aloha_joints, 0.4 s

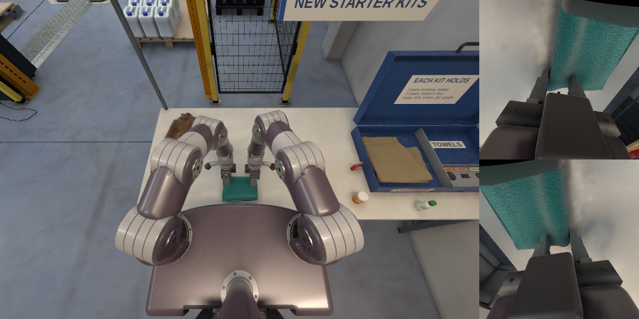R joints -17 81 15 75 10 21 -83, 381 -72 819, -22 0 -97, 97 0 -22, 41. L joints -19 74 32 61 10 24 -81, 385 63 820, -21 -1 -98, -98 1 21, 41. Torso joints 904. Base. Head 0 62. Camera 7 0 1760, 47 0 -88, 0 -100 0
[-0.326, 1.285, 0.559, 1.071, 0.174, 0.426, -1.422, 0.44, -0.305, 1.418, 0.258, 1.309, 0.183, 0.375, -1.441, 0.44, 0.904, 0.000, 0.000, 0.000, -0.001, 1.084]

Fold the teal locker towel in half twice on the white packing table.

[-0.322, 1.317, 0.533, 1.045, 0.176, 0.498, -1.425, 0.32, -0.299, 1.443, 0.243, 1.280, 0.188, 0.446, -1.452, 0.32, 0.903, 0.000, 0.000, 0.000, -0.002, 1.084]
